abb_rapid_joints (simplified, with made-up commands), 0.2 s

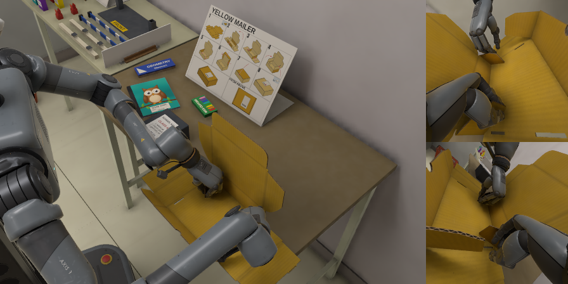R joints 12 56 -5 97 95 -67 -67, 567 -325 866, 27 12 -96, 28 94 20, 13, tips 17 31 123, 25 62 125, 6 60 123, -14 63 121. L joints 52 19 -71 97 26 -66 38, 518 -140 839, 10 10 -99, -67 74 0, 0, tips 14 -28 123, 23 -44 123, 6 -43 122, -14 -43 56. Torso joints 629. Base. Camera 232 -826 1833, 28 64 -72, 92 -40 0
T_ROB_R: MoveAbsJ [12.2,55.5,-5.1,97.4,94.5,-67.4,-67.3], v10, fine, tool0;
T_ROB_R: g_MoveTo 13.3;
T_ROB_R: Set_thumb [16.9,31.2,123.3];
T_ROB_R: Set_index [24.9,62.4,124.7];
T_ROB_R: Set_middle [5.6,59.8,123.4];
T_ROB_R: Set_ring [-14.0,62.7,121.1];
T_ROB_L: MoveAbsJ [52.0,19.4,-70.5,97.4,26.4,-66.2,37.8], v10, fine, tool0;
T_ROB_L: g_MoveTo 0.0;
T_ROB_L: Set_thumb [14.4,-28.3,123.1];
T_ROB_L: Set_index [23.3,-44.5,122.8];
T_ROB_L: Set_middle [5.6,-42.7,121.7];
T_ROB_L: Set_ring [-13.6,-43.4,55.8];
Set_torso [628.5];
Set_base [0.0,0.0,0.0];

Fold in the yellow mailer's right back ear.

T_ROB_R: MoveAbsJ [7.0,54.6,-4.6,103.9,88.6,-58.8,-57.5], v150, fine, tool0;
T_ROB_R: g_MoveTo 15.5;
T_ROB_R: Set_thumb [17.0,31.5,123.2];
T_ROB_R: Set_index [24.8,62.7,124.8];
T_ROB_R: Set_middle [5.6,63.2,124.5];
T_ROB_R: Set_ring [-14.5,63.1,121.2];
T_ROB_L: MoveAbsJ [50.6,19.4,-71.6,95.6,24.9,-63.6,38.1], v60, fine, tool0;
T_ROB_L: g_MoveTo 0.3;
T_ROB_L: Set_thumb [17.3,-41.3,120.4];
T_ROB_L: Set_index [23.3,-39.7,120.8];
T_ROB_L: Set_middle [5.6,-41.9,121.4];
T_ROB_L: Set_ring [-13.5,-43.0,56.0];
Set_torso [627.2];
